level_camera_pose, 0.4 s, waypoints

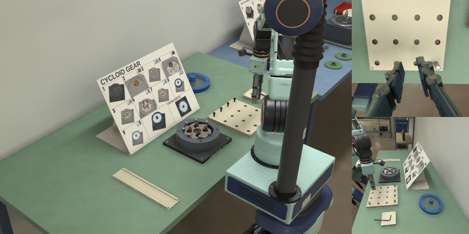R 314 958 1610, -1 100 -1, 41 1 91, 25. Base. Camera 1064, 0 55 84, 100 0 0
R578739652499600499541501591025 B500500500

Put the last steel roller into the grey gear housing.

R594749660500600500541500591025
